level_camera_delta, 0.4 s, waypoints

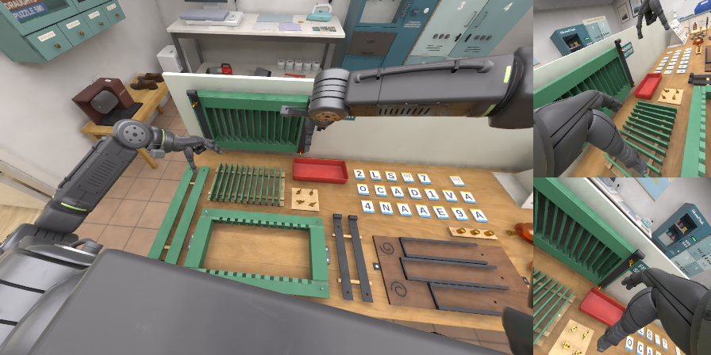R 123 350 392, 0 100 0, 22 0 98, 81, tips 13 -11 103, 20 89 104, 5 90 105, -8 34 56, -18 33 51. L -191 436 370, 34 93 -14, -66 13 -74, 81, tips 13 11 103, 20 -89 104, 5 -90 105, -9 -34 56, -18 -33 51. Base. Camera 689, 0 82 57, 100 0 0

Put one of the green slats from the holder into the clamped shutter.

R500500500500500500500t500500500i500500500m500500500r500500500l500501501 L657536494516555504500t500500500i500500500m500500500r500500500l500500500 B500500500
